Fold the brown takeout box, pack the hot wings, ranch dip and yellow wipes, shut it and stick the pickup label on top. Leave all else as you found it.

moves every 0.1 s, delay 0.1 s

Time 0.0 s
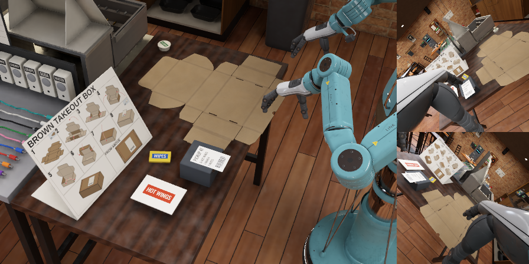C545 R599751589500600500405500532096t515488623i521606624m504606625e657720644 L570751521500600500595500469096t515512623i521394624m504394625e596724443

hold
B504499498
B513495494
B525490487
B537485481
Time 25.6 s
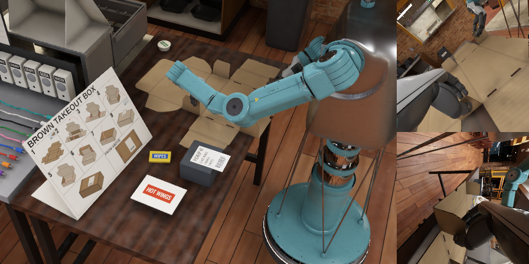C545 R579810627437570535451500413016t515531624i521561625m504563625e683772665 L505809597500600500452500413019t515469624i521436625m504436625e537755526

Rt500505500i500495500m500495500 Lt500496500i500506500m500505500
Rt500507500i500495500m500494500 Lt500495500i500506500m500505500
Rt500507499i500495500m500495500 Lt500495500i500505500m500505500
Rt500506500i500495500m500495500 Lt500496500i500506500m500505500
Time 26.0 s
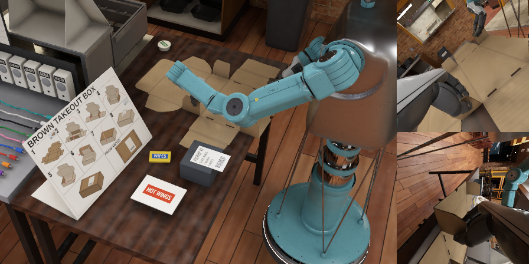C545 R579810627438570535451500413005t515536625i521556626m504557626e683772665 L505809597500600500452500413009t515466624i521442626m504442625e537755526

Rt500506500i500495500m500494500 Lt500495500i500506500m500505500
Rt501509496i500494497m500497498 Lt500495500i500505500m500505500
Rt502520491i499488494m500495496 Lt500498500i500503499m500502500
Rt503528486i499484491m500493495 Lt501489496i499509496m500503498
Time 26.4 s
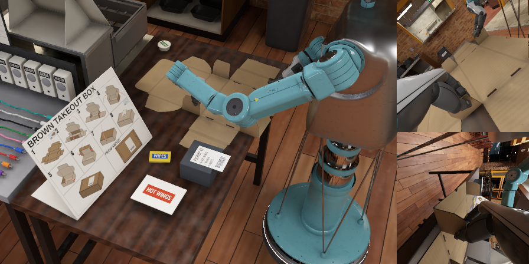C545 R579810627438570536451500413000t515539625i521553626m504553625e683772665 L505809597500600500452500413000t515462625i521447626m504447626e537755526

R499500500t503526488 Lt502479491i499515493m501506496
R499502500498500498500i498483492m501492496 L500503500t503472486i498516491m501507495
R498504501496499494500 L500506500i498515492m500506497
R496504503495500489500 L500506500m500504498
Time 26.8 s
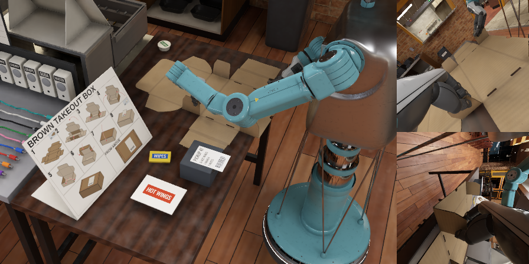C545 R579810627439571534451499413000t515541624i522552625m504553625e681771667 L505809597500600500452500412000t516462624i524450626m505449624e538755526

R493504505493500485500 Lt502475489m500505498
R490504506491500483500 Li500517492m501506497
R489504508491500482500
R490505508491500481500
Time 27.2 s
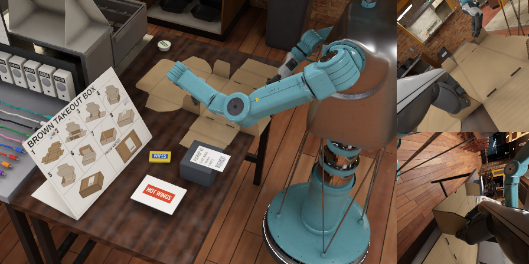C545 R577810627454585525451499413000t514541624i520553625m504554625e669770673 L505810597500600500451500413000t515460623i519449625m504448624e538755526

R490506508491500481500
R490507508491500482500 L499505499501500503500
R490507508491500482500 L500506498503500507500
R490508508491500482500 L503506497506500512500
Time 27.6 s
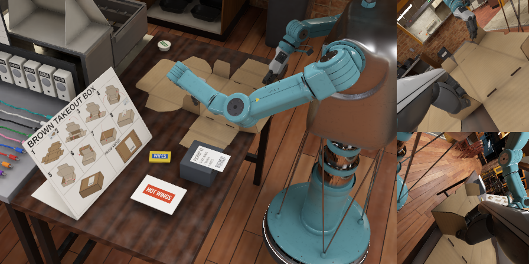C545 R574810629477596512451499413000t514541624i520553625m504554624e657768677 L505810597497600502451500413000t515460624i518449625m505448624e538757523

R489508508491500482500 L506507495508500515500
R489508507493500486500 L508507494509500516500
R489508507496500491500 L509506493508500516500
R489508508499500495500 L510506493508500516500
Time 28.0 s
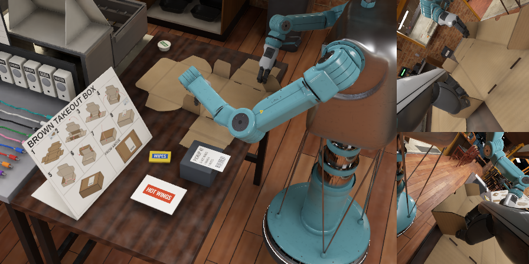C545 R570810631497600501451499413000t514541624i520553625m504554625e647767677 L507810596475596514451500413000t513460623i518449625m505448624e544762509

R488509508 L510507493508500516500
R487512508 L510507493509500516500
R487515508 L510506494509500516500
R488517507502500502500 L509506494507500515500t506475489i501518491
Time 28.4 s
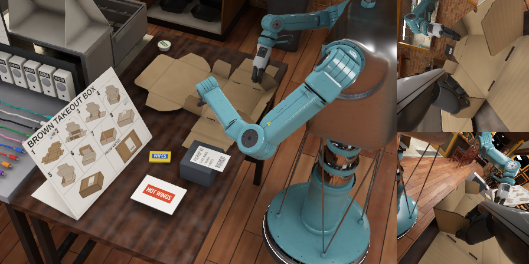C545 R565813634500600500451500413000t514541624i520552625m504555626e642767676 L510810594453584526452500412000t513460623i518449625m505447625e551766497

R491517506503500505500 L510506494506500512500
R494515504503500506500 L512507494503500508500
R497513502503500505500m500489494 L512507493501499505500t505476489i499517492m500508496
R499509501 L511507493499498503500
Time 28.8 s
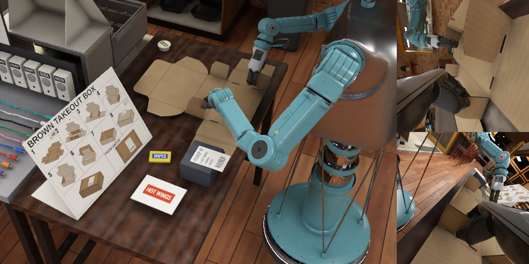C545 R562818636494600503451499413000t514541624i520552625m504555626e642768674 L513811592441574532452499412000t514460623i521449625m505446625e558768492

L513510493497498502500
L514514493496498500500
L512517493495497499500
L513521493495498498500t510478490i500519491
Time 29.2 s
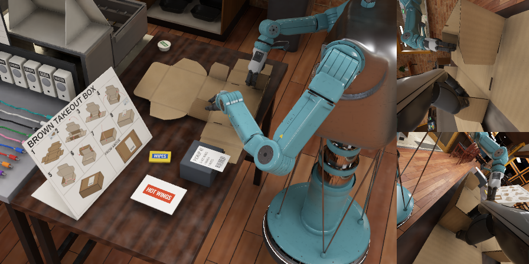C545 R562819637492600504451499413000t513541624i520552625m503555626e643768674 L517812590437572528455496411000t510458622i519448625m504446626e562771491

L513523494496499497500t509478490
Ri499485493 L512525495
L508518500499500498500t508484493i499507497
L504509503i499506497
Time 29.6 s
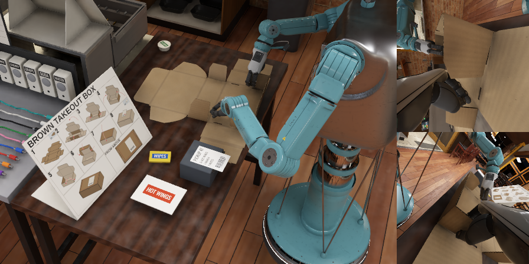C545 R562819636493600504451500413000t513541624i520551625m503555626e643768674 L522820589438575524457493410000t511451620i521459621m504445626e565773491

hold
Li499508496m501510495
hold
hold
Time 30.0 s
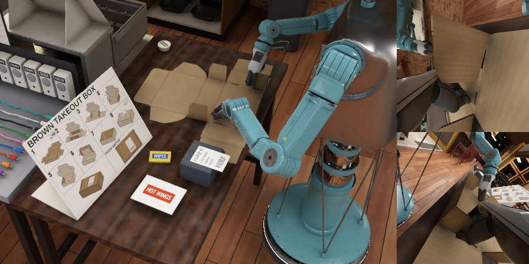C545 R562819637493600504451500413000t513541624i520552625m503555626e643768674 L523821589439576524457494410000t511450620i520459622m504445626e565773492

Rm502488493 Lt507485493m500511494
Lt505489495i500505498m500509496
L500499496502497498500t505492496i500503498m500508496
L502497489505492495500t503499500i501495502m500505498
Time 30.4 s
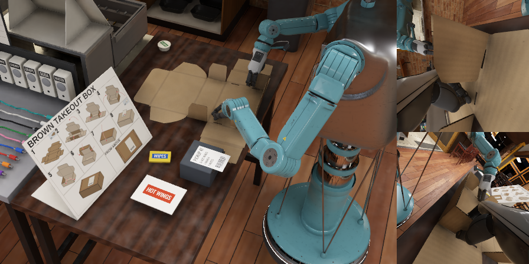C545 R562819637493600504451500413000t513541624i520552625m505555625e643768674 L523821589439576524457494410000t512450620i522460622m504445626e566773491

L505497487506491494500t502512503i501485504m500497499
L508497489504493494500t501513504i501484504m500496500
L510498492502495494500t501515503i501486503m500494500
Ri500486494 L512500493500498494500t501510502i500492501
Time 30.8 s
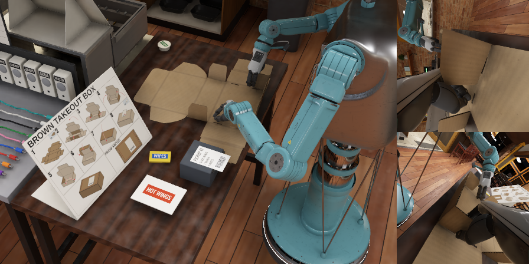C545 R561819637492600504451500413000t513541624i520552625m506555625e643768674 L525820584444580522467503406001t513460623i523446625m504442626e571773486

L514501493498500494500t501507501i500493501m500495500
Rt505524489 L517501493498500495500i499495500m500497500
Rt503512496i500494497m499494497 L514502495499500496500t501505501i499494500m501496500
Rt499500500i500500499m500499500 Li499495500
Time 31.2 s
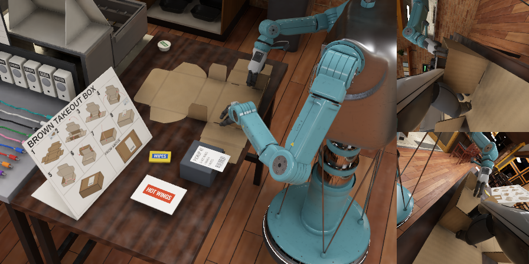C545 R561819637492600504451500413000t513541624i519552625m506555625e643768674 L532820581450584521468504405016t513468624i523438626m503437626e572772483

R500502500t500499500i500501500m500501500 Lt501504500i499494499m500496499
R500500500t500501500m501500500 Lt501504500i498493499
R493496502500496499500t501501499m500501499 Lt501504500i498493499m500496500
R481491507500490498500 L500501500t501504500i499496500m500496500
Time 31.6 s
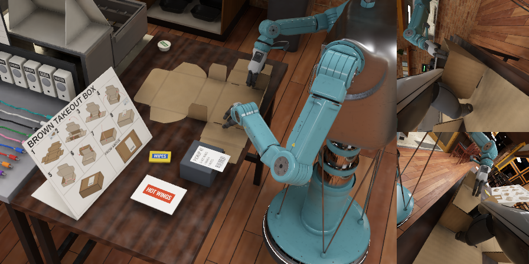C545 R561819637493600504452500412001t513539624i519553625m506555626e641768674 L533821581451585520468504405026t515473624i521431625m504433625e572772483

R470487511499488497500t501495500i500506500m500506500 Lt501506500i501497501m500495500
R464486513498489496500t501490500i501511500m500508500 Lt500507500i501498501m500495500
R462487514499493497500t501493500i501508500m499505500 Lt500508500i501497500m500495500
R461489514500497498500t501495500i501505500m499503500 Lt500507500i500497500m500495500
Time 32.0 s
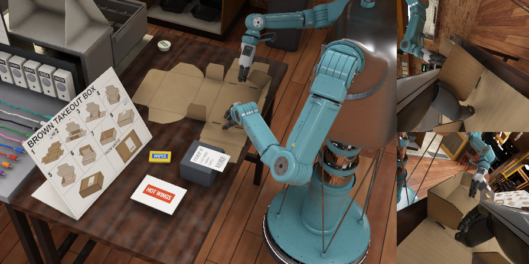C545 R549813642497600501466500406013t514533624i520561625m506562625e623761672 L533820581451585520468504405038t515480624i521427626m504427625e572772483

R461490514500499498500t501496500i501504500m499504500 Lt500508500i500496500m500496500
R461491514500500498500t500496501i501504501 Lt500512499i500492500m500492500
R472494510
R487498505t500498500m500502500 Lt500502500
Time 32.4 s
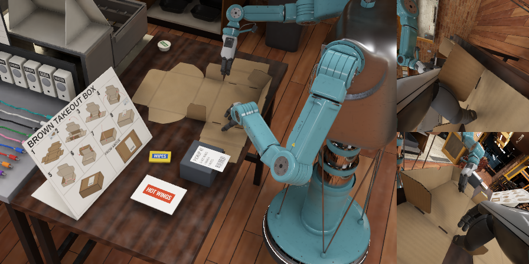C545 R532809647500600500468500405023t515528624i521566625m504566625e605751664 L533820581451585520468504405056t515491624i521420625m504420625e572772483

Lt500497501
hold
R501501500500500500500 Lt500497500
hold
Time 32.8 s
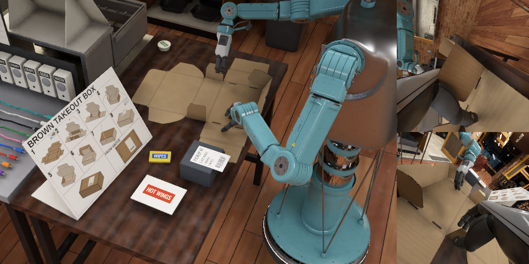C545 R531809648500600500468500405025t515527624i521567626m504567625e604751664 L533820581451585520468504405058t515490625i521418625m504417625e572772483

R499500501t500503500i500495499m500497500 L499500500t500501500i500497500m500498500
R493500502500499500500t500504500i500493499m500496500 L499495500t500502500
R490500502500497500500t500504500m500496500 L497490502499499498500t500503500i500497500m500497500
R493500500t500504500i500496500m500496500 L491490506495497491500t500505500i500497500m500497500
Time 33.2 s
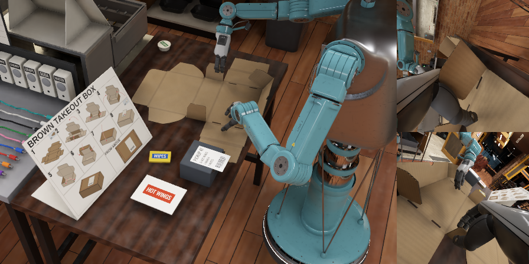C545 R529809649500600500470500405017t515530624i521561625m505564625e600748661 L533818581452586519469504405061t515491624i521415625m504415625e571772483

Rt500503500i500497500m500496500 L489492512492494483500t500504500
Rt500503500i500496500m500496500 L495495523492493479500t500505500i500496500m500496500
Rt500503500i500496500m500496500 L503498533494492480500t500502500
Rt500504500i500496500m500496500 L511501542495492483500t500505500i500495500m500494500
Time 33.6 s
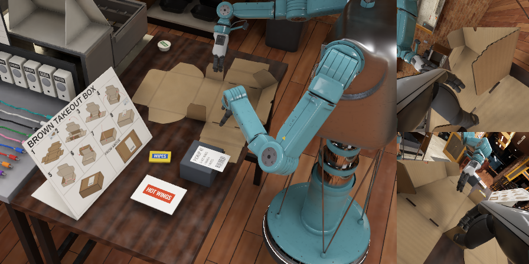C545 R528809649500600500471500404009t515534624i521556625m505559625e599747660 L531817590476597506479501402070t515496624i521411625m504411625e563775499

Rt500504500i500496500m500496500 L517503547497493485500t500503500i500497500m500497500
Rt500504500i500496500m500496500 L521506543498495488500t500506500i500495500m500494500
Rt500504500i500496500m500496500 L520510533499496491500
R500500500t500499500i499500500m500495500 L512511518
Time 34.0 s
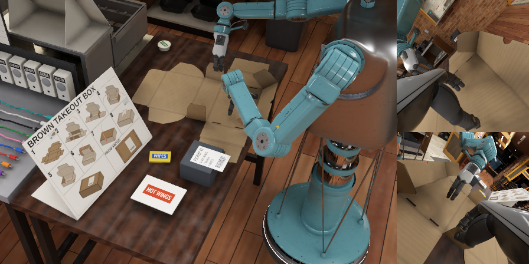C545 R528809649500600500471500404001t515537624i522553626m505554625e599747660 L540820607494600500487500401082t515502624i522405625m504405625e563778517

Rt501506498i499496498m500499499 L504510506500499499500
Rt502516494i499490496m500497498 L500509500
Rt503526489i499484493m500495496 L500510499
Rt503525489i499483492m500493496 Li499499500
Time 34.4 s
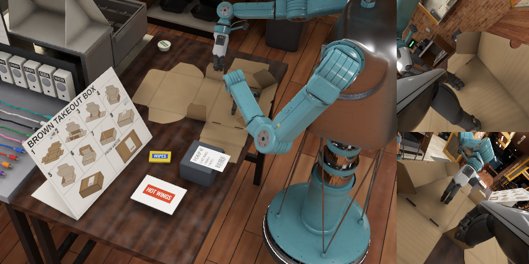C545 R528809648500600500471500404000t515539624i522552625m504553625e599747660 L541822609495600502488501401083t515503624i522406626m504405625e564779519

Rt503525489i497483492m500493496 Li499498500
Lt501498500m501499500
Ri499482492 Li499497499
Ri496483492 Li499496499
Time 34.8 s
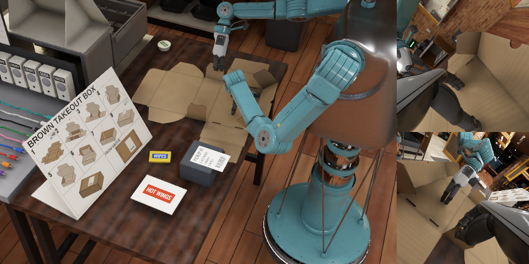C545 R528809648500600500470500404000t516539624i523551625m504552624e599747660 L541822609495600502488501401084t515504624i521406626m504404625e564779519

R500501501500500501500 Lt501497501
R501501499502500506500 Li500497500m500499501
R503501498504500511500 Lt501496501
R507501498504500514500 Lt501495501i501501501
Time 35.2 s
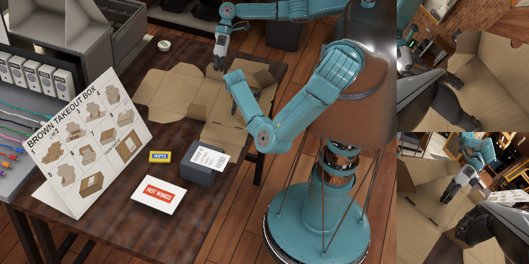C545 R529809648491600503470500405000t516539624i523551625m504552624e606752664 L541822609495600501488501401086t515504624i521402625m505404625e564779519

R509502497504500515500
R510502497505500516500 Li500502500
R511503497505500516500 Lt501494501i500502500m499498502
R511504497504499515500 Li500502500
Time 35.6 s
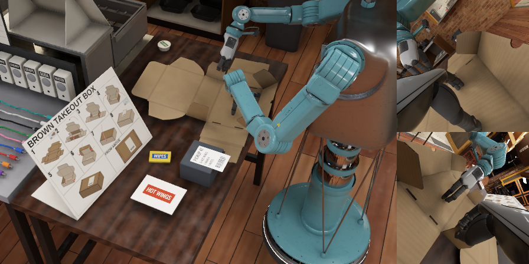C545 R531808647469594510470500405000t516539624i523551625m504552624e621761671 L541822609495600502488501401086t515504624i521403625m505404625e564779519

R511505497504499515500 Li500502500
R511507497505500516500 Lt501494501i500501500
R512508497505500515500 Lt501493501m498498501
R512508497504499514500 Li500499500
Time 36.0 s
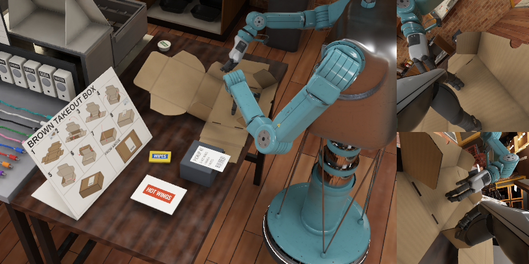C545 R535809646448584517469500405000t515539624i523551625m504552624e634767673 L541821609495600502488501401084t515504624i521405625m504404626e564779519

R511509497504499513500
R511510498504499510500i496483491m501494497 Lt502493501
R511510498503500506500 L499510498
R510511498501500503500
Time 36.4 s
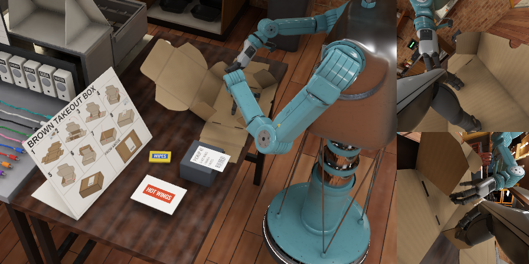C545 R538809645435573520470500405000t515539624i523551625m504552624e644770673 L541822609495600502488501401085t515503624i521404625m504404625e564779519

R509511498 Lt502492501
hold
R503508500
Rm500495498
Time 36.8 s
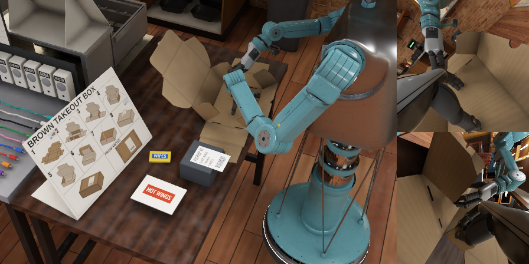C545 R540811644434572520470499405000t515539624i523551625m505552624e646771673 L541822609495600502488501401084t515503624i521404625m504404625e564779519

hold
Lt503492501
Lm499499500
R504509500502501498500
R507511499503502497500 L499507498t501493500i500503500m500503500
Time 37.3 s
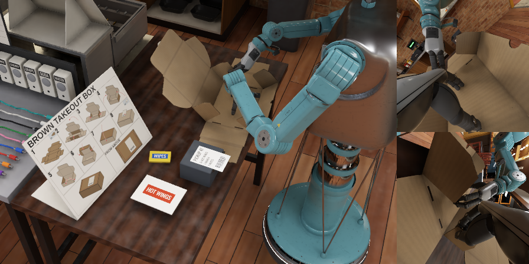C545 R541811644434572522469500405000t515539624i523551625m504552624e647771672 L541822609495600502488501401084t515503624i521404625m504403625e564779519

R508512498502502497500 L499498498t501491501i500504501
R506511499502502498500t505526488i496482490 L499487497499500500500t501481501i500512501m500507500
L498474494500502503500t501473499i500519500m500511500
L498468487501503505500t501479498
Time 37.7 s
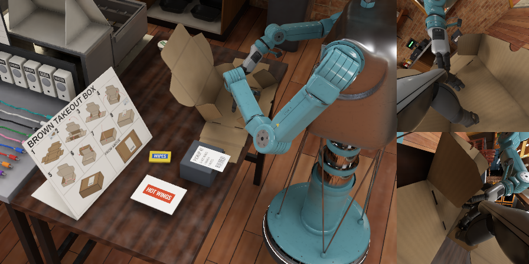C545 R543813644435572525467503406000t514539624i523551625m504552624e649772671 L541816607493600501487500401057t516485625i521416626m504410625e562778517

L495467475501504507500t499509499i500495499m500501500
L494469465501505508500i500491499m500499500
L494476460501505509500t499515500m500499500
L494483460501505508500t500501500i500504500m500504500e502490459
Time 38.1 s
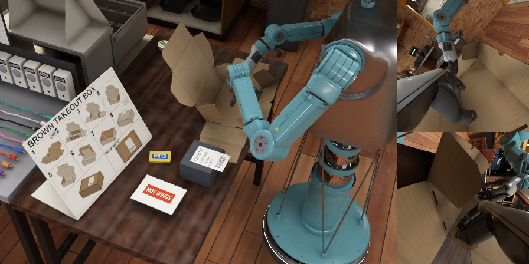C545 R543813643435572525467503406000t514539624i522551625m504552624e649772671 L538803594481598504480500402063t515491624i521414625m504413625e559774504

L495488462502504508500m500505500
L498492466502504508500t500493500i500506500m500505500
Rt506526488i497481491m500496499 L503498476501504506500t500495500i500504500m500505500
L507504485500503505500t500496500i500505500m500505500
